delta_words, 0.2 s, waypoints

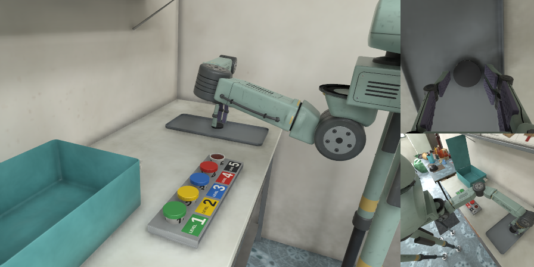R 99 426 1202, -7 100 5, 49 -1 87, 62. Base. Camera 459, 2 38 93, 100 -5 0

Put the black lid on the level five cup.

R down 8 tipaway 0 close 12 B499500500
